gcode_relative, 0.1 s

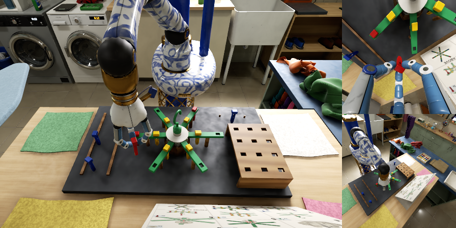R 616 -125 181, 2 -1 -100, 92 38 1, 16, tips 0 -16 146, 14 8 147, -14 8 146. Base. Camera 967 -8 614, -73 -2 -69, -2 100 -1

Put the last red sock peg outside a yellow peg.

G91 G1 X2.3 Y23.7 Z-0.1 A0.1 B0.0 C0.8 S0.4
